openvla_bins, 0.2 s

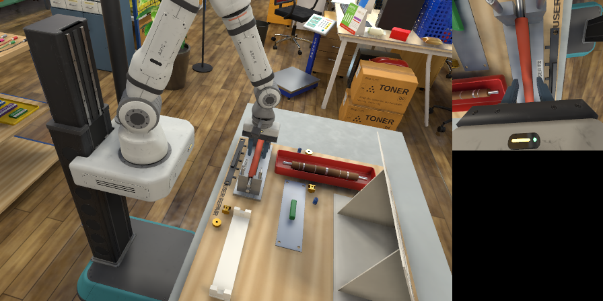R 104 8 1028, -7 77 63, -97 -21 15, 38. Base. Camera 733, 7 -77 -63

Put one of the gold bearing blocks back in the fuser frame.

127 111 107 126 144 141 77 128 128 128
